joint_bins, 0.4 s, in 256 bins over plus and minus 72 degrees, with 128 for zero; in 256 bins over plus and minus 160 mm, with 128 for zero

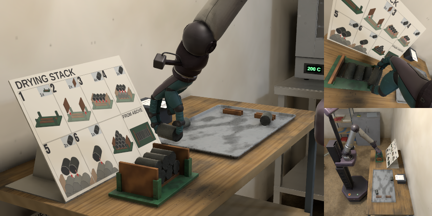R joints -25 30 3 114 122 -25 -87, 486 169 136, -13 4 -99, 96 -26 -14, 51, tips 15 13 124, 24 79 125, 6 79 126, -10 43 55, -22 42 51. Torso joints 761. Base. Camera -153 1231 502, 51 -82 -25, -85 -53 -1

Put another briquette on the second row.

129 133 135 121 128 132 112 96 128 128 128 128 128 128 128 128 128 128 128 128 128 128 128 128 128 128 128
